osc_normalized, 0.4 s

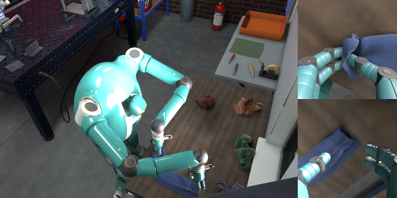R 560 -202 880, 1 0 -100, 71 -71 0, 58, tips 0 -38 146, 12 37 147, -12 37 147. L 295 -54 797, 0 0 -100, 55 -84 0, 0, tips 0 7 142, 12 -10 145, -12 -9 144. Base. Camera 658 -836 2078, -33 63 -70, 91 42 -4

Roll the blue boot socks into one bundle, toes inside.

[0.000, 0.000, 0.000, 0.000, 0.000, 0.000, 0.09, 0.000, 0.000, 0.000, 0.000, 0.000, 0.000, 0.000, 0.000, 0.000, 0.003, -0.011, 0.011, 0.000, 0.000, 0.000, 1.00, 0.000, -0.009, -0.006, 0.000, 0.013, -0.003, 0.000, 0.008, -0.003, 0.000, 0.000, 0.000]
